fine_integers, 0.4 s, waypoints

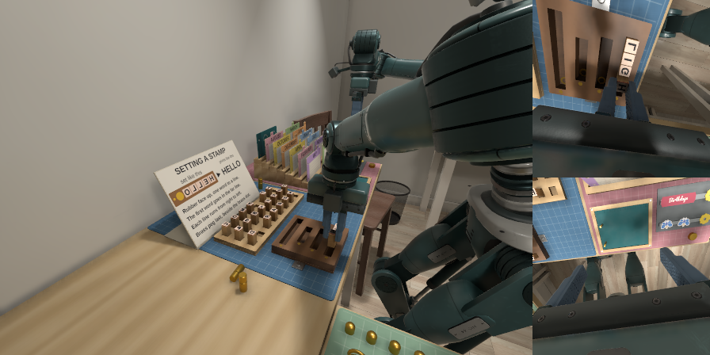R 331 -118 231, 0 0 -100, 0 -100 0, 110. L 326 245 56, 0 0 -100, -100 10 0, 15. Base. Camera 281 717 387, 35 -84 -40, -92 -38 -1
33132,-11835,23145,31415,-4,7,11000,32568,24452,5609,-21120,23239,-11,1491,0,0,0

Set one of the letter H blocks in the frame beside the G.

33119,-11826,23148,31415,-6,7,11000,32565,24353,4613,-21108,23246,-6,0,-50,-21,-1
